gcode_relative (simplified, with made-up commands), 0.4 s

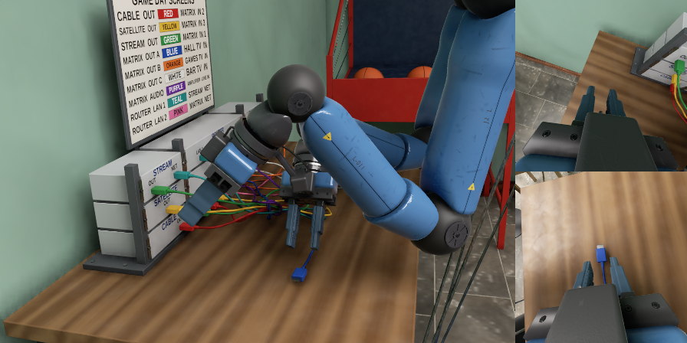R 368 247 53, 0 59 -81, 100 0 0, 32. L 484 425 175, 67 12 -73, 18 -98 0, 24. Base. Camera 165 1048 446, 31 -90 -30, -95 -31 -6

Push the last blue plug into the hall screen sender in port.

T1 G91 G1 X-0.2 Y14.9 Z-16.2 A-0.1 B0.0 C-0.4 S31.8
